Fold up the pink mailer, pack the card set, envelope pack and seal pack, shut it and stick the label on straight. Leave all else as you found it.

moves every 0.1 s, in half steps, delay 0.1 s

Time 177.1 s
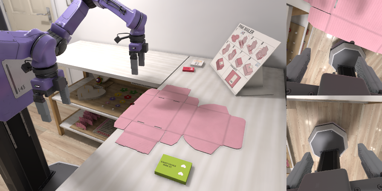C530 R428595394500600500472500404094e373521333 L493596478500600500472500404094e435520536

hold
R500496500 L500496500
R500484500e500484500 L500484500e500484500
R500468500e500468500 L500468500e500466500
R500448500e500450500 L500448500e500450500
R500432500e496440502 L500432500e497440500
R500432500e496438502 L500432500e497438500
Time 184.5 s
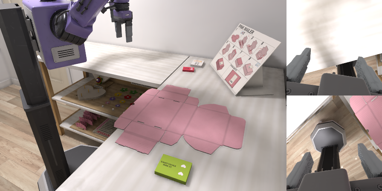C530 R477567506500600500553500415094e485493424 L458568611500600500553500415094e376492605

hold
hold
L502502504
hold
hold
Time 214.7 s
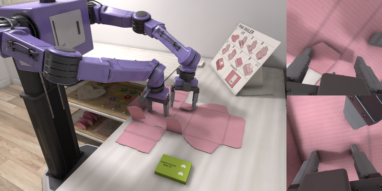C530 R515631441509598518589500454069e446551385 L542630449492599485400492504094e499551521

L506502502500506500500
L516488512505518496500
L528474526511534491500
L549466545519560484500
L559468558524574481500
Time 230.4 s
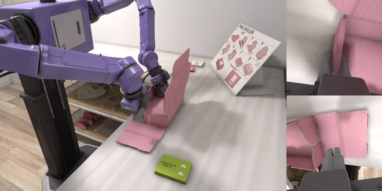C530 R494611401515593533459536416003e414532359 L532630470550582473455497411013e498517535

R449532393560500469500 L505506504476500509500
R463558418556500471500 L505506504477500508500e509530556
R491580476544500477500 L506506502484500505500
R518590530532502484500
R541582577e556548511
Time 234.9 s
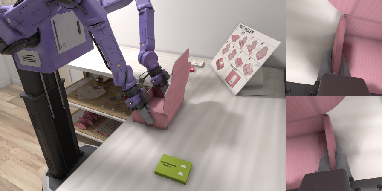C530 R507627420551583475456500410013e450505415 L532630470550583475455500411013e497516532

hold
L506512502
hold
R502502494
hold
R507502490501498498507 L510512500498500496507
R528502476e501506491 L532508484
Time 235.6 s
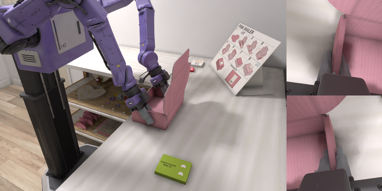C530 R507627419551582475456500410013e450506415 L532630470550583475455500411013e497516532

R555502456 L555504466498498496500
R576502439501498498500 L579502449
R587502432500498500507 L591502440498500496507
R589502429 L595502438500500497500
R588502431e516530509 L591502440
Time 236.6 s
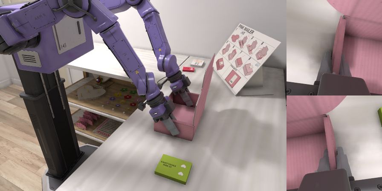C530 R530627403553582476458500409014e454513417 L553630454551583476457500410014e495522515

R508540489e507542460 L515524496
R507542490501498498507e506534472 L514530498
R506542492e504532474 L514534498
hold
hold
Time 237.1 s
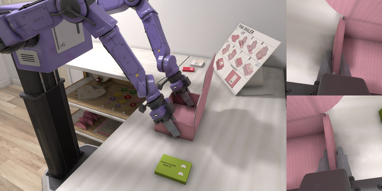C530 R531629402554580475458500409014e455516413 L554629454553581475457500410014e495524514

hold
R507538490500498497500
hold
hold
hold
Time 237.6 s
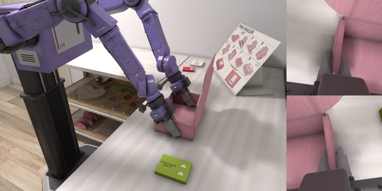C530 R530629403554581475457500409014e455516414 L554629454553581475456501410014e495524514

R507538490500498497510 L514534498497500498510
R507538490500498497508 L514534498497500498508
hold
L514534498
hold
hold
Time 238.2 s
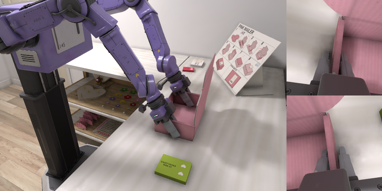C530 R530629403553581475459499409022e455516415 L554629454553581476456502410022e495524513

R500508493 L507506500
R496480495 L502478501
R490450497 L496448505
R488424503 L491420506
R483400510 L484398505
R479400512500500497540 L478398516498502496540
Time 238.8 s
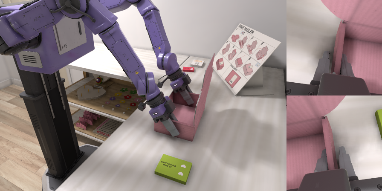C530 R529625402553581475458500409022e452511413 L554625454553581475457501410022e494518516

R478422503500500503540 L483412550506514502540
R478450493501500508540e472450524 L491430590514526505540
R472474484502498514536e477466498 L497450629520536507536
R467486481505498516500e476478465 L495466652521540508500e494452637
R461494479506496519500 L492478663521542508500e496476661
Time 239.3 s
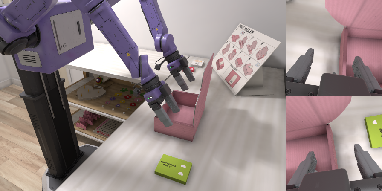C530 R525610402552582476458500409093e445498416 L551608465550582474448505415094e490502527

R459498475507496520500 L490486666523544509500e495502682
R460502473507494520500 L487492667523548509500e486526698
R461502472507494520500 L486494668525552511500e476546703
R461500472509494519500 L480496669525558511500e460562696
R461498472509494519500 L479494671526562512500e448572680
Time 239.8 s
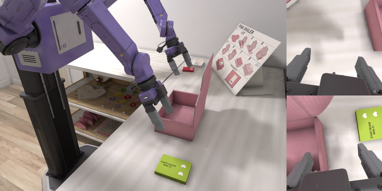C530 R518610397542589481461498408094e440497401 L550604496539588474426513434094e488502561

R460498470509496519500 L475494670527566514500e439576658
R462498470509496519500 L473494669527568514500e434576635
R462498470509496519500 L472496670525570516500e432576614
R462498470509496519500 L472496670525570516500e433574595
R462498470509496519500 L474498672523568517500
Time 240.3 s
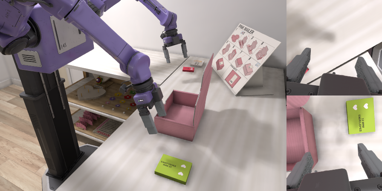C530 R510609392531594487464499407094e433500387 L546602528521595477405515472094e477515591

R462498470509496519500 L475498673521568515500
R462500470509498519500 L481500672518566516500e447588555
R461500472509500519500 L485502670515562516500e459594542
R466500475508500516500 L489506653511554515500e472584529
R470502480507502515500 L493508631507544515500e484554515
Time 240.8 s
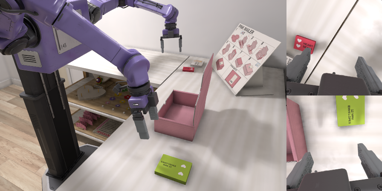C530 R503609386520598493466500406094e427503379 L542601560504599484402507516094e466531604

R479502487 L495508591505530511500
hold
hold
R498500499502500501500
hold
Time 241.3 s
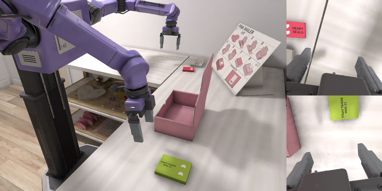C530 R499609384513599495465500406094e425505376 L541602577495599487407500536094e464538606

hold
hold
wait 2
R497500500
R496500499
hold
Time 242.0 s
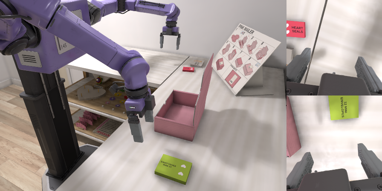C530 R499609384513599496465501406094e425505376 L541603577495599487407500536094e464537606

hold
hold
hold
B504500498
B516500493
B533500485
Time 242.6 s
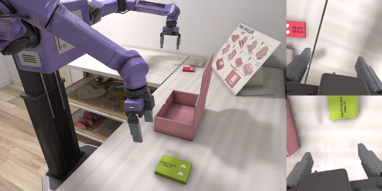C530 R499608383513599496465501406094e425505375 L542602576495599487407500536094e464537606

B547499478
B553499475
B551499477
B542499483
B526500488
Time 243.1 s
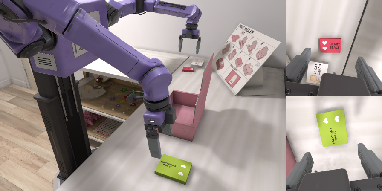C530 R514609366512599495458501409094e437505365 L570603556493599488410499543094e491537593

hold
hold
hold
hold
hold
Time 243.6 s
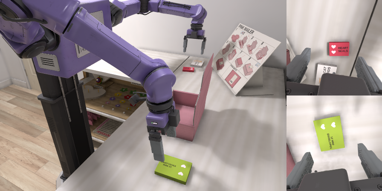C530 R515608364513599495457501410094e440505362 L574602553494599488410500544094e500537588

hold
hold
hold
hold
hold
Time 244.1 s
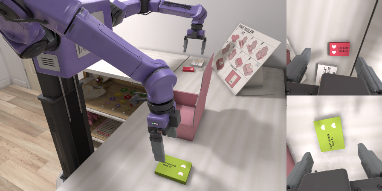C530 R515609364513599495457501410094e441505362 L574602553494599488410500544094e500537589

hold
L519512531
L537526564
L554538596
L562542608
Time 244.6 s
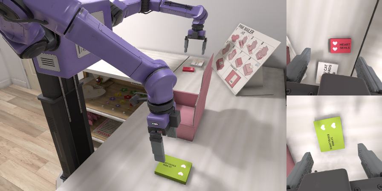C530 R515609364513599495457501410094e441505362 L576604556493599488410499544094e501536588

L563542613
L562538612
L554536599
L544534582
L531524552
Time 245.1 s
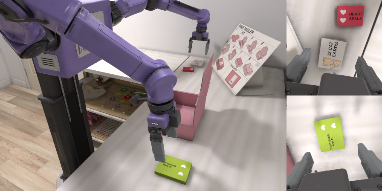C530 R515609364513599495457501410094e441505362 L588612578493599488410499544094e511531579

L517514527
hold
hold
hold
hold
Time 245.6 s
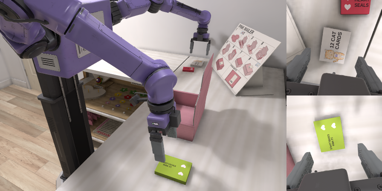C530 R515609364513599495457501410094e441505362 L591615583494599488410500544094e516534574

L498530499
L497560498497498500500
L496586495
L496592495
L498578493
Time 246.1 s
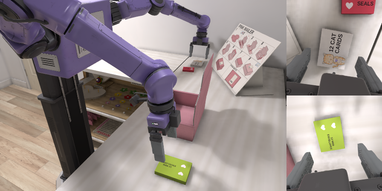C530 R515609364513599495457501410094e441505362 L590623582493599487410500543094e518537572

L496558495
L498532496
hold
hold
hold
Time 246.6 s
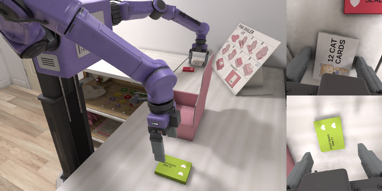C530 R515609364513599495457501410094e441505362 L590632582494599487410500543094e520542569

hold
L500500500500500500497
hold
L500500500500500500497
hold
L500500500500500500497
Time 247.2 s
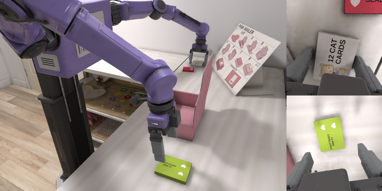C530 R515609364513599495457501410094e441505362 L590632582494599487410500543088e520542569

hold
L499498502500500500497
hold
L499500502500500500497
L500500500
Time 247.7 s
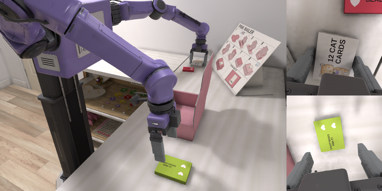C530 R515609364513599495457501410094e441505362 L590632582494599487410500543079e520542569

L500500500500500500497
hold
L498500499500500500497
hold
L498500499500500500497
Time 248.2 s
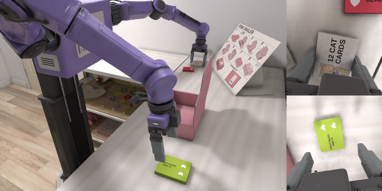C530 R515609364513599495457501410094e441505362 L590632582494599487410500543073e520542569

hold
L500500500500500500497
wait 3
L500482500
L500466500
L500450500
L495444494498498499500
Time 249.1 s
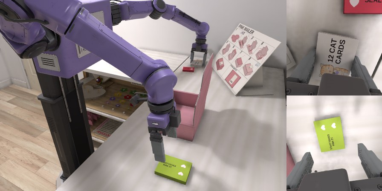C530 R515609364513599495457501410094e441505362 L590631582494599487410500543072e519541570

L476444462490492493500e442466569
L456448421479484487500e397484603
L434458380473476486500e370528620
L425466351475474484500e363576606
L424472340478472486500e376602578
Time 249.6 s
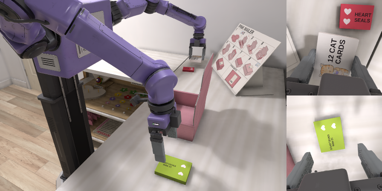C530 R515609364513599495457501410094e441505362 L585621574499598480407507537072e507536583

L425474338483468490500e396602550
L425474341486464492500
L423474345488460493500
L422474346488456496500
L422474346490452497500
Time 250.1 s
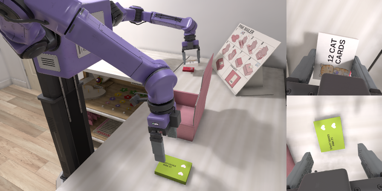C530 R515609364513599495457501410094e441505362 L571617544511595470403517515072e488553594

L425474346490446500500
L427474345490442500500
L430472345492434501500
L432472346492430504500
L437472345494426505500
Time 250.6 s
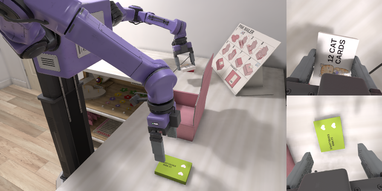C530 R515609364513599495457501410094e441505362 L557612515523593471404518480072e489550594

L440474345494426508500e648344383
L444478343497428510500e651338338
L447482342499432512500e634352306
L448488341499438512500e607380289
L450490337499442512500e581410281
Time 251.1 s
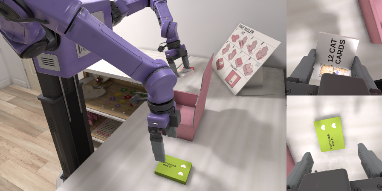C530 R515609364513599495457501410094e441504362 L546607486530594482423513438072e515524572

L451492333499448514500e555438283
L456494329498454516500e534462292
L460498327499460519500e517486307
L465500328499464522500e505506323
L473506344497470525500e501528352
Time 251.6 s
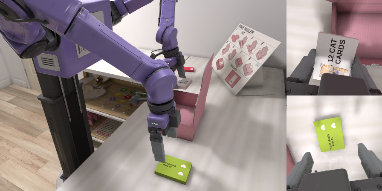C530 R515609364513599495457501410094e441504362 L539605459528596492445509417072e527511533

L480510369497478525500e501540387
L488510412496486519500e500534428
L497506450496492512500
hold
hold
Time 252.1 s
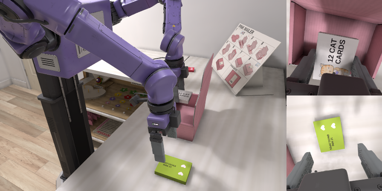C530 R515609364513599495457501410094e441505362 L534607433514599495459501409072e527516511

hold
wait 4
L502498501
hold
hold
L507528498
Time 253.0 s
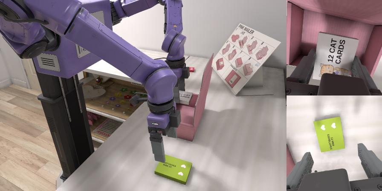C530 R515609364513599495457501410094e441505362 L534607432514599494460500408072e527517511

L513558492500502500500
L517584490e509552474
L521594488500502503500e510564473
L523596489e509568474
L523592489499502502500e506566475
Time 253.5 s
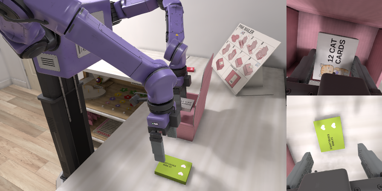C530 R515609364513599495457501410094e441505362 L537617431513599494459500409072e528523508

L516574492e503552480
L510552493
L505528496
L501514498500500500521
hold
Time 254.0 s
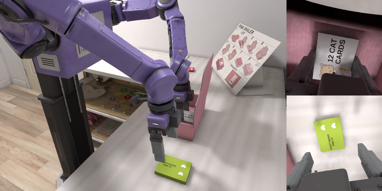C530 R515609364513599495457501410094e441505362 L540630429512599494458500409072e528532504

hold
L500500500
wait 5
L497500500
hold
hold
hold
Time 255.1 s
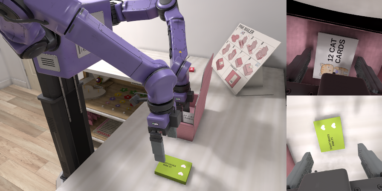C530 R515609364513599495457501410094e441505362 L540631429512599494458500409093e528532504

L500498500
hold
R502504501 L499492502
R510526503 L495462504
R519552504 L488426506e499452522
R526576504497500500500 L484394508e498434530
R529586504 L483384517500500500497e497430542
